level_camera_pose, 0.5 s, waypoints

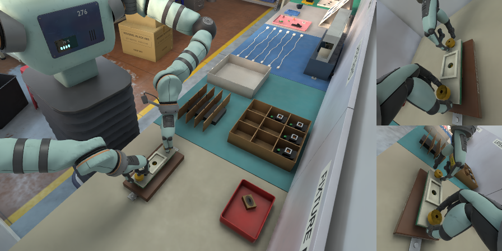R -128 592 370, -1 100 -1, 85 1 53, 20, tips 11 17 104, 14 62 105, 6 36 59. L -51 590 491, 0 100 1, -14 -1 99, 20, tips 12 -17 104, 12 -63 105, 5 -36 61. Base. Camera 657, 2 71 71, 100 -3 0
R468648343499600499585501553020t500500500i500500500m500500500 L487648373500600501486499599020t500500500i500500500m500500500 B500500500

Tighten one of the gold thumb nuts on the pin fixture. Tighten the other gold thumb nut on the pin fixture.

R468648343500600501498499600012t501506501i499494500m500500504 L488648373500600500408500539010t500493500i500508500
